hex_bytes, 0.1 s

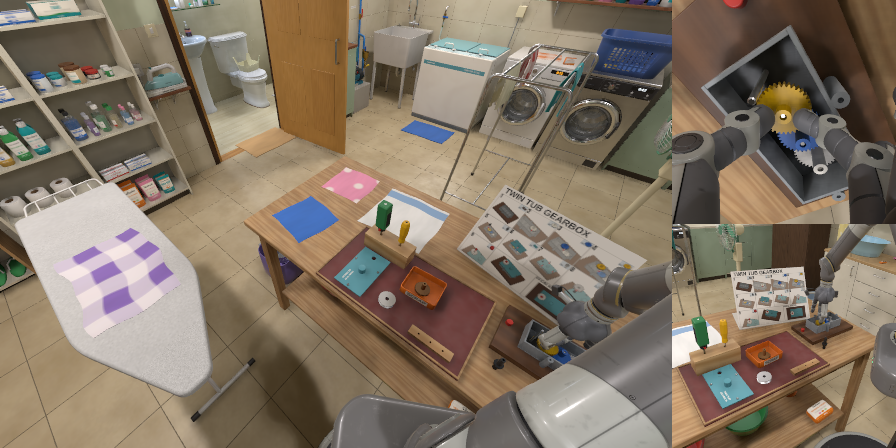R 621 800 310, -4 100 0, 97 4 25, 15, tips 0 -20 176, 30 100 175, 0 18 178, -30 99 175. Base. Camera 1680, 0 71 70, 100 0 0

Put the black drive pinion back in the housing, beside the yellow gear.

8037EF79A800800800E3A8007F18028008267E680080080080081A7E6800800800
